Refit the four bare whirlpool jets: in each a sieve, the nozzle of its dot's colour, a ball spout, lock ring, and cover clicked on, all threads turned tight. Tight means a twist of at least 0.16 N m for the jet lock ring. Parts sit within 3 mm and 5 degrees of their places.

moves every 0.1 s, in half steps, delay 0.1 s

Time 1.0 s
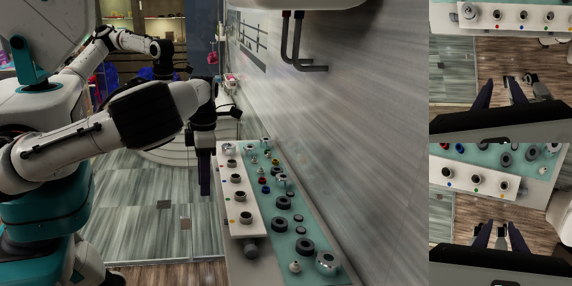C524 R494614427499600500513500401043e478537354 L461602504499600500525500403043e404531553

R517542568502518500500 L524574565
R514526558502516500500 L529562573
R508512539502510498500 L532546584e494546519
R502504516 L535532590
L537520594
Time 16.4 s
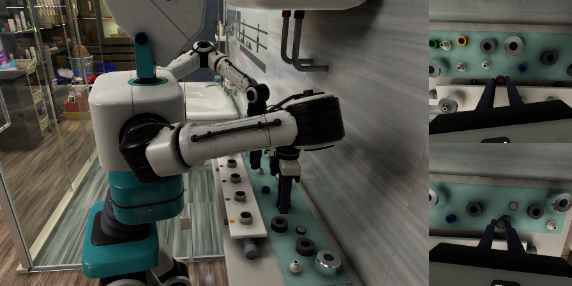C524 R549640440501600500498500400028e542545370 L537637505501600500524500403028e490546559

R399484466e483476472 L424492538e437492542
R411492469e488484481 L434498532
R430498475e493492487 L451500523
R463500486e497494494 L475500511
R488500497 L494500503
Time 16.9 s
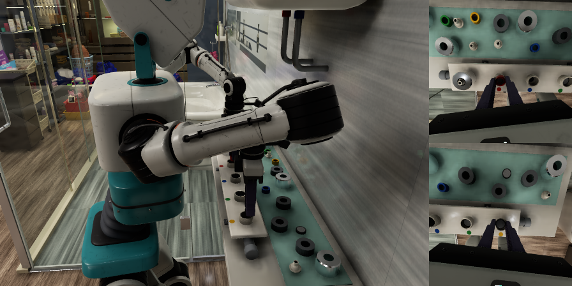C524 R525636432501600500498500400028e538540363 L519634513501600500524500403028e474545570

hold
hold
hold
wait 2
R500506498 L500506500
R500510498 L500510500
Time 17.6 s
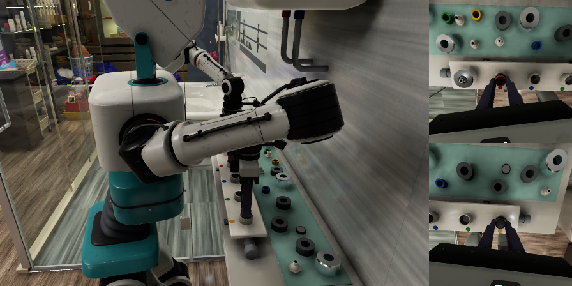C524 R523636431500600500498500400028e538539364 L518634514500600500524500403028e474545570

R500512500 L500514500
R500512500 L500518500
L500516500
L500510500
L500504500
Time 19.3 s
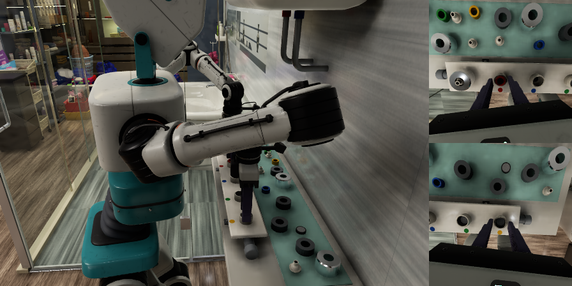C524 R523639431500600500498500400043e539541364 L518639514500600500524500403043e475547570

R566492503 L552474543
R584506501e501512488 L570500561
R594516502e505514494 L579516570
R594518502 L581520571
R592518501 L581522569e531516487
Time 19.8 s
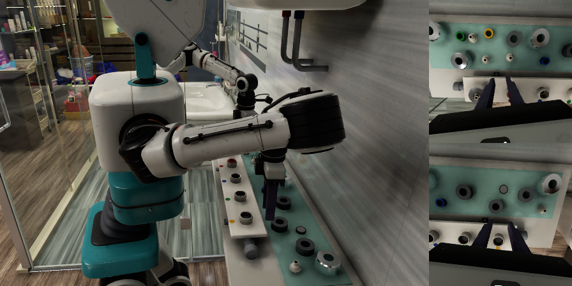C524 R542638431500600500498500400043e539543361 L533635526499600500524500403029e475548570

R588518503 L581522569e536516484
R574516502 L581522571e538516480
R556512500 L579522568
R530506501 L569520557
R510500501 L552516543
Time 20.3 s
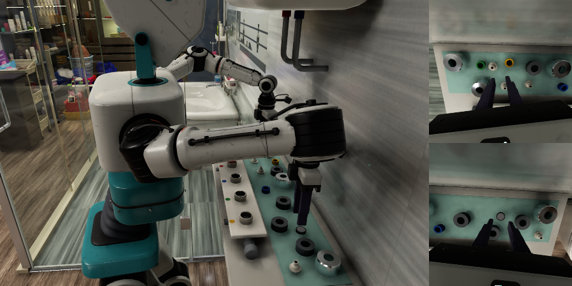C524 R563643432499600500498500400043e542549365 L555641545499600500524500403029e485553566

L530508525
hold
hold
hold
hold
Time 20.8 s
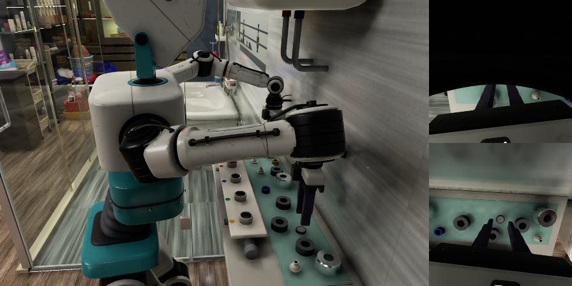C524 R564643432500600500498500400043e542549365 L562643551500600500524500403029e490556563

R500522500
R498544500 L500502500
R498548500 L500512500
R500538500 L500522500
R502524500 L500526500
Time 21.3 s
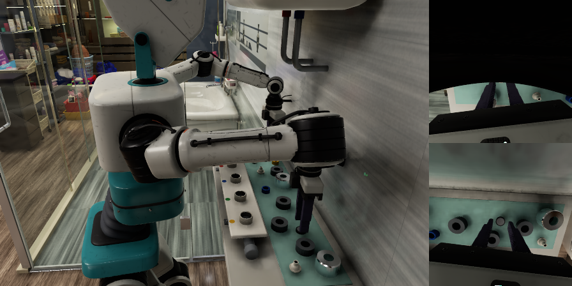C524 R564650432500600500498500400043e543553366 L562644551500600500524500403029e490557563

R502514500502500500482 L500522500
R500506500 L500518500
L502512500
L502506500
R500500500
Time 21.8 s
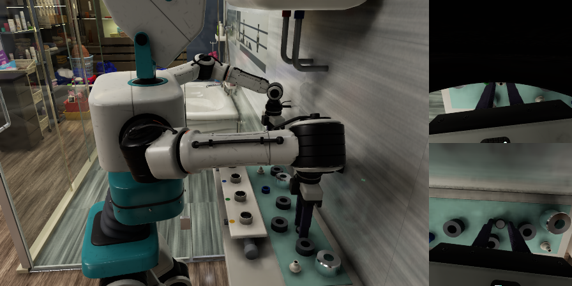C524 R564654432500600501498501400043e543555366 L562649551500600500524500403029e491560563

L500500500500500500480
hold
R500500500500500500496
hold
hold
hold
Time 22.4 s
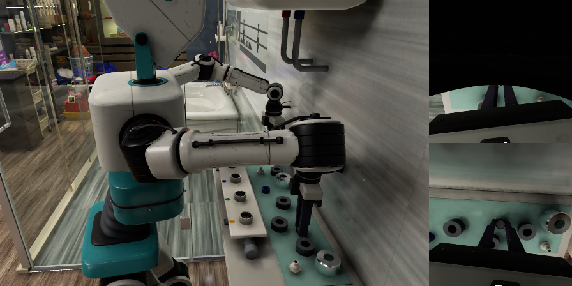C524 R564654432500600501498501400028e543555366 L562649551500600500524500403012e491560563

L500500500500500500497
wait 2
R493478507 L487476489500498500500e489476505
R484456520 L472452475500496500500
R466448541e499466526 L452444457500494500500
R450454559e502466544 L435452445500492500500
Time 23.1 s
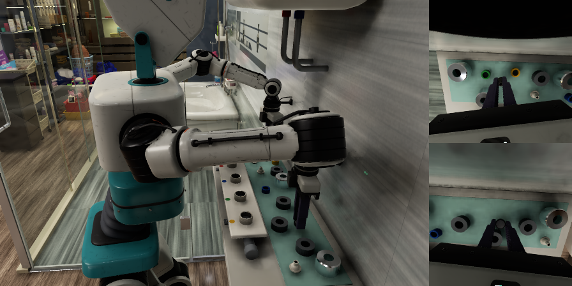C524 R562648435500600501498501400028e543552367 L558643548500600500526500403011e488555564

R443458567 L426460438500492502500
R441462568 L422468434498492502500
R443462569 L421474430498490502500e467474513
R441462568 L421478432500490502500
R441462570 L421482430500490502500
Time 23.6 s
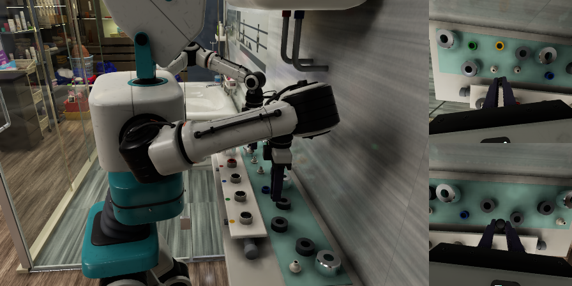C524 R546636453500600500498500400028e543544381 L537633530501600501534500406011e477547569

R445464569 L423488432498490502500
R454470556 L432492441498492502500
R463478543e490482541 L448496455
R481488524 L471500473500498502500
hold
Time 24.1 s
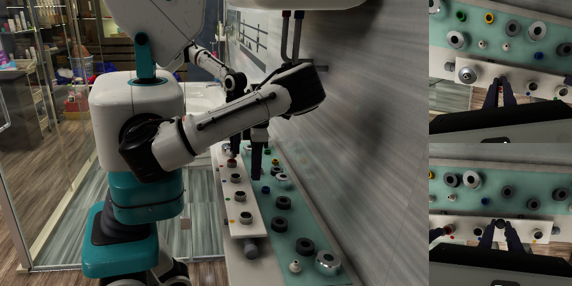C524 R534628468500600500498500400028e541539396 L520631515500600501540500408011e473544570

R500500500
R500500498500498500500
hold
R500500500
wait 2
L500504500
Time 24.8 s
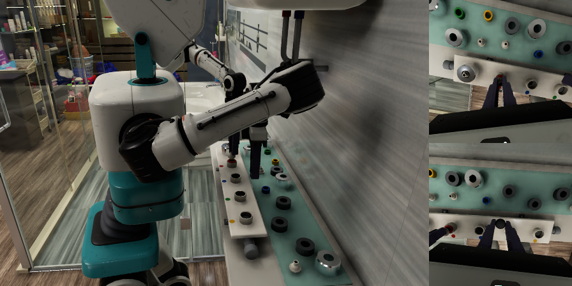C524 R533628468500600500499500400028e541538397 L520631514500600500540500408011e474544570

L502510500
L502514500
L500514500
L500510500
L500506500
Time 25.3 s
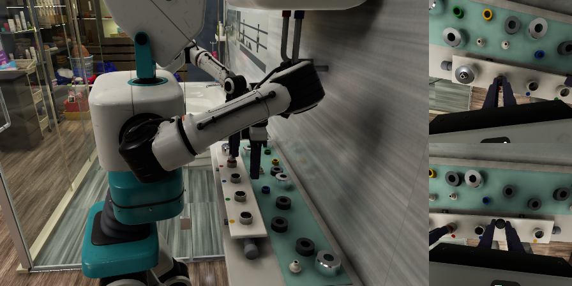C524 R533628468500600500499500400028e541538397 L520634514500600500540500408011e474545570

hold
hold
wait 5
L500500500500502498500
L500500500500504498500
hold
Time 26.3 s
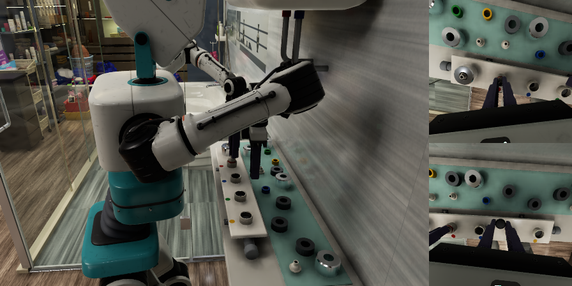C524 R533628468500600500499500400028e541538397 L520634514500600500540500408011e474545570

hold
hold
hold
hold
L500500500500500500518
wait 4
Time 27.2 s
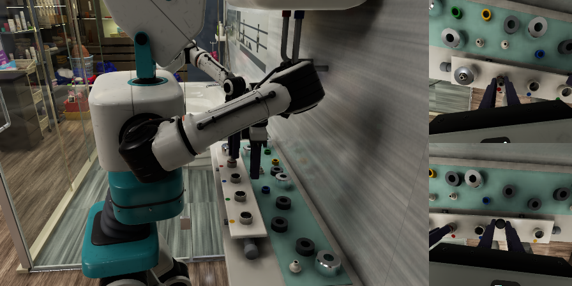C524 R533628468500600500499500400028e541538397 L520634514501600500539500408029e474545570

hold
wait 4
R484508520 L509486511500502500514e494490499
R467518543 L521474526
R454526560 L539486548
R449530567 L556508564500502500500
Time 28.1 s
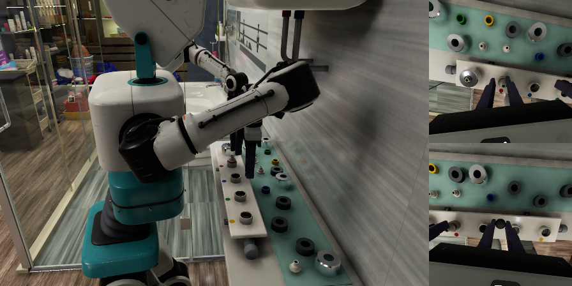C524 R530630472500600500498500400028e541539402 L522631517501600501538500407029e473544570

R454528560 L563520571
R463520545 L563520573500502500500
R479510524 L563520571500504500500e515510495
L563520571
L563520571502502498500
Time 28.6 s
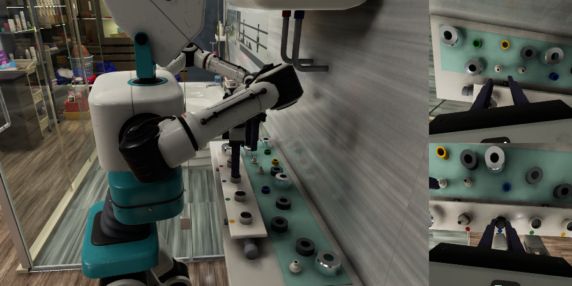C524 R519636486500600500499500400028e537543417 L540636538500600499535500406043e475548571

L563522571502502498500
L563522573500504498500
L561520569
L550516557502502500500
L538512542
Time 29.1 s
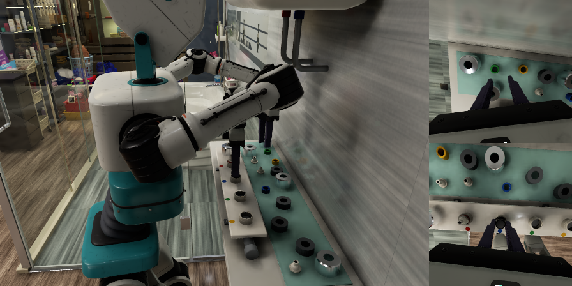C524 R519636486500600500499500400028e537543417 L556642557500600499533499406043e483555567

R500500500 L522506522
L509502509
L502500502
L500500500500500498500
hold
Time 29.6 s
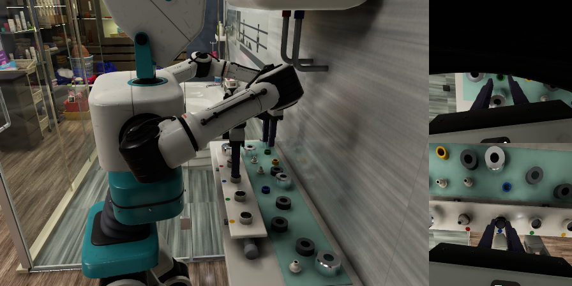C524 R520636486500600500499500400028e537543417 L560643561499600500533500405043e488558565

hold
hold
R502504500
R502510500 L500502500e500494498
R500512500 L500516500e504500496
R500512498 L500530500
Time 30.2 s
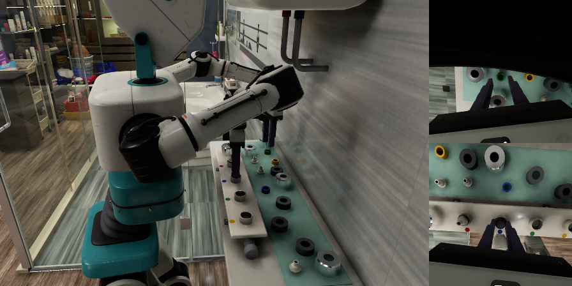C524 R520637486500600500499500400028e537544417 L560643561500600500533500405043e487557565

L500538500
R500502500 L500534500
L500524500
L500514500
hold
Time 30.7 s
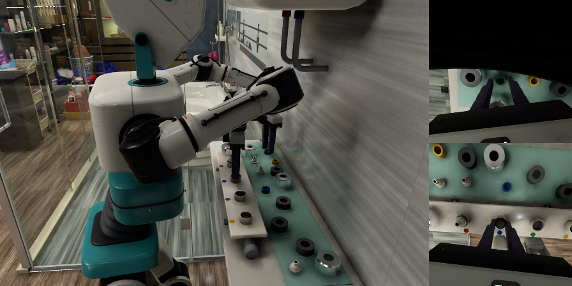C524 R520639486500600500499500400028e537545418 L560651561500600500533500405043e489561564

L500502498
hold
L500500500500500500482
hold
hold
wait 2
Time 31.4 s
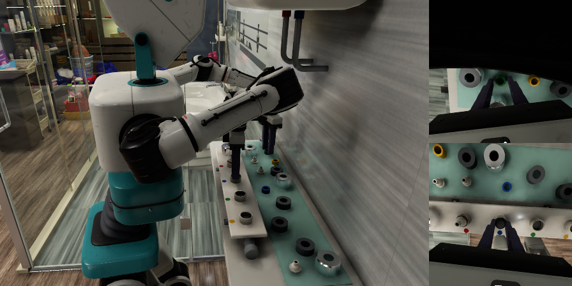C524 R520639486500600500499500400028e537545418 L560652561500600500533500405031e489561564

hold
hold
L500500500500500500496
hold
hold
R500500500500500500515
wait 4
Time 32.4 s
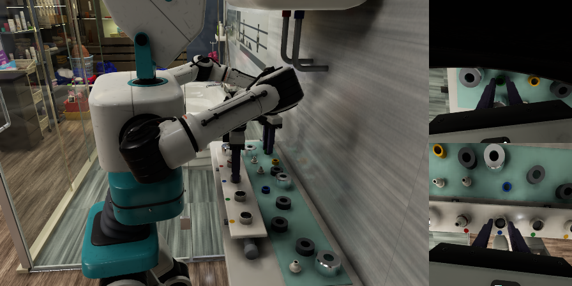C524 R520639486500600500499500400043e537545418 L560652561500600500533500405028e489561564

hold
hold
hold
R503478492 L492484477
R506458481e500470476 L483468452
R513456455e505464452 L471466427
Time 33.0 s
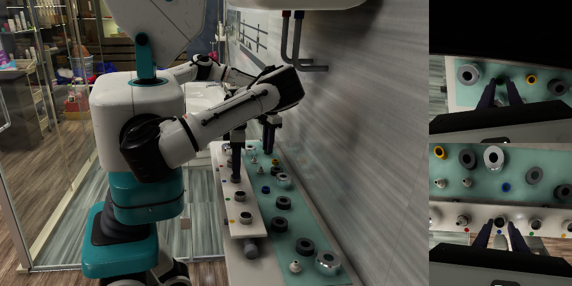C524 R520636485500600500499500400043e538544417 L559650558500600500533500405028e488560565

R519466432 L463474408
R522480418 L462482400e494470497
R525492416 L462482398
R525498414 L460484397
R523500414 L462484398
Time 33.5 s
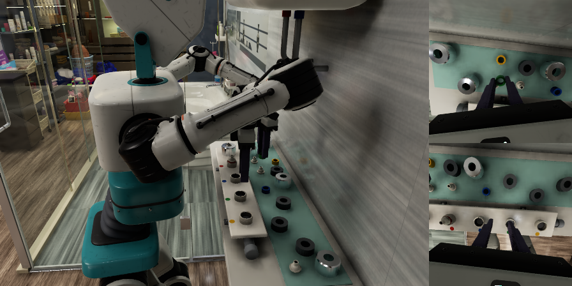C524 R526629465500600501499501400043e540537398 L549643532500600501533500405028e486552565

R523500414 L462484398e521476476
R525500412 L460484397e525472468
R525500412 L460484397
R525500414e481502414 L462484398
R525500414 L462486398
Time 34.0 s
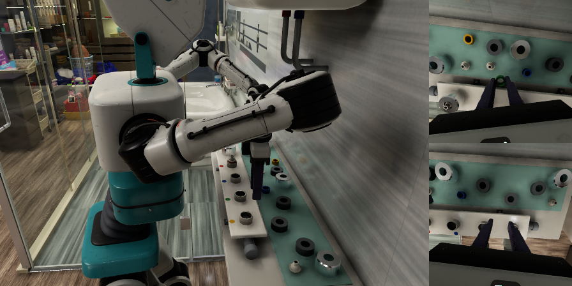C524 R532629441500600501499501400043e540538372 L539639504500600501533500405028e491545558

R523500414 L462486398
R523500414 L462486398e538480442
R524500418 L462488398e537478433
R519500432 L460490397
R513500449 L462492400
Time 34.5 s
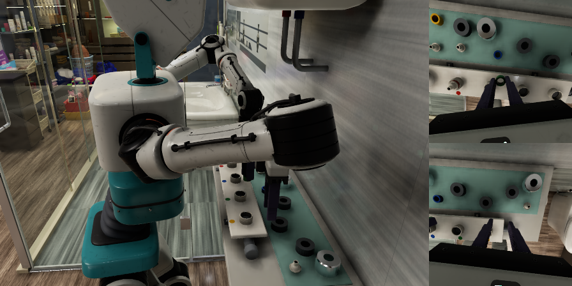C524 R538629420500600501499501400043e531542348 L529636479500600500533500405028e502540543

R507500473 L467494414
R503500490 L475496433
L486500462
hold
hold
